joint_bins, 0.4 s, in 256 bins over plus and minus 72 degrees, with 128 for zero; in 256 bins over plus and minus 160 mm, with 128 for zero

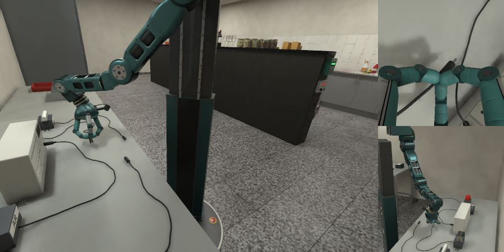R joints 83 35 48 -12 -112 -82, 175 -373 42, 44 36 -82, 90 -27 35, 2, tips 0 -10 136, 6 3 133, -9 5 136. Torso joints 799. Base. Camera 750 168 421, -90 -18 -41, -21 98 5

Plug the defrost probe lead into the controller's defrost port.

128 128 128 128 128 128 0 128 128 128 128 128 128 128 128 128 151 128 128 128
